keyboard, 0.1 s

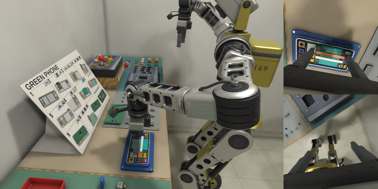R 227 224 1051, 0 100 0, 37 0 93, 110. L -8 469 515, 0 100 0, 7 0 100, 90. Base. Camera 496, 1 47 88, 100 -2 0

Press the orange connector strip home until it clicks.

L> z5
